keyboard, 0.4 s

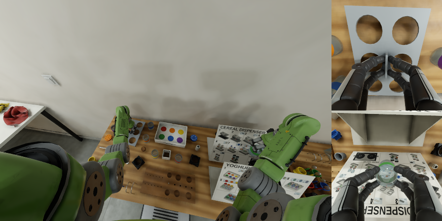R 535 625 238, 0 100 0, -99 0 11, 30, tips 19 -22 146, 18 24 147, -18 24 147, -18 -24 147. L -293 834 475, 0 100 0, -97 0 24, 4, tips 18 9 147, 18 -11 147, -18 -11 147, -18 8 147. Base. Camera 876, 0 77 64, 100 0 0

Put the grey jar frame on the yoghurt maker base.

R> x15 L> r26 x4 thumb 0 -15 -6 index 0 20 -9 middle 0 20 -9 ring 0 -15 -9
